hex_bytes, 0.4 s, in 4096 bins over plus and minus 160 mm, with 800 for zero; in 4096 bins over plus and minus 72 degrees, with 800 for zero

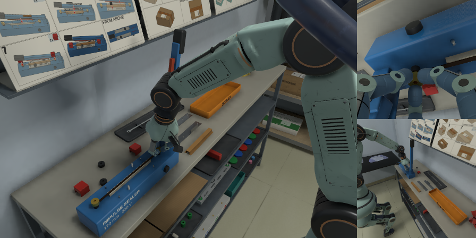R -55 558 648, -15 96 25, -99 -14 -5, 10, tips 0 -14 145, 11 4 145, -13 6 144. Base. Camera 1489, 1 57 82, 100 -1 0

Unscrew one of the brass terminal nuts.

7F97FA8007A88256DCFFF8008008008008008008047FA80E800800800
